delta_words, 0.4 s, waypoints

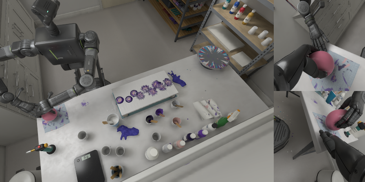R -853 1111 398, 3 100 -3, 94 -4 -33, 29, tips 56 104 74, 26 143 97, 5 154 102, -17 145 98, -40 123 85. L -693 1025 346, 0 100 0, 100 0 -5, 72, tips 16 -2 124, 21 -88 126, 4 -89 125, -12 -86 122, -28 -85 109. Base. Camera 1097, 0 89 46, 100 0 0

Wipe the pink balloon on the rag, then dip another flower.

R left 3 down 4 away 3 tipaway 1 tipleft 2 close 15i500500500m499486513r500500500l500500500 L right 39 down 20 near 10 tipaway 0 close 15t500494501i500503501m500502500r499502500
